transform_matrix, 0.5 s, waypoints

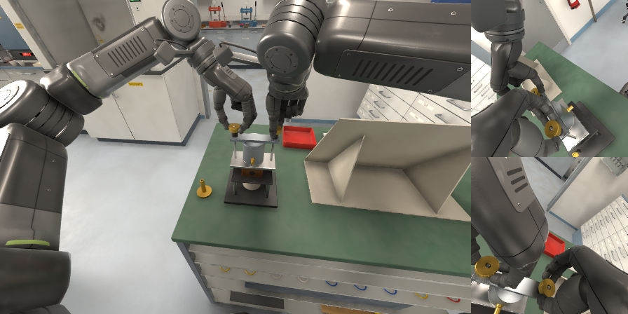R 491 52 235, 0 -1 -100, 100 -4 0, 21, tips 16 28 124, 23 64 125, 6 65 125, -10 40 62, -21 39 56. L 473 151 235, 0 1 -100, -3 100 1, 22, tips 15 -30 124, 24 -67 125, 6 -66 125, -10 -40 62, -21 -40 56. Base. Head 18 37. Camera 118 29 463, 71 24 -66, 30 -95 -2
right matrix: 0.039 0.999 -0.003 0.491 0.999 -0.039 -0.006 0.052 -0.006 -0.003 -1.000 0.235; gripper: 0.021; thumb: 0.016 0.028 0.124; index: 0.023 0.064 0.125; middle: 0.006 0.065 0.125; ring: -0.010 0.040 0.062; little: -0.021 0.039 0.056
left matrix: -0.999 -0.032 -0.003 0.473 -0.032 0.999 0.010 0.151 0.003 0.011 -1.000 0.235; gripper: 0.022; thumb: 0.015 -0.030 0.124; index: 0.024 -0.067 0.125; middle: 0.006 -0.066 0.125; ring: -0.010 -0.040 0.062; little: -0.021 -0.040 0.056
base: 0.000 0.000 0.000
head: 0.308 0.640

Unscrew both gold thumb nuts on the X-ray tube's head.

right matrix: -0.869 0.495 0.000 0.490 0.495 0.869 0.001 0.052 0.001 0.001 -1.000 0.235; gripper: 0.006; thumb: 0.016 0.044 0.119; index: 0.022 0.056 0.123; middle: 0.005 0.057 0.122; ring: -0.010 0.040 0.058; little: -0.021 0.040 0.053
left matrix: -0.434 -0.901 -0.002 0.473 -0.901 0.434 -0.001 0.150 0.001 0.001 -1.000 0.236; gripper: 0.006; thumb: 0.017 -0.047 0.119; index: 0.023 -0.059 0.123; middle: 0.006 -0.058 0.122; ring: -0.010 -0.041 0.057; little: -0.021 -0.041 0.052
